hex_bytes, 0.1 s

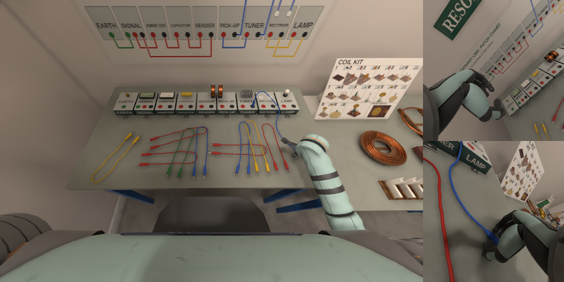R 390 580 278, 0 100 0, 78 0 63, 12, tips 14 22 90, 14 56 91, 5 37 63. L -302 89 366, 0 100 0, 0 0 -100, 11, tips 14 -22 91, 14 -56 92, 5 -37 62. Base. Head 0 55. Camera 578, 0 86 50, 100 0 0

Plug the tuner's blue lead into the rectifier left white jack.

800800800800800800E848078208008087E07FC800800800800800800800800800DB2800800800800800800800800800800800800800800
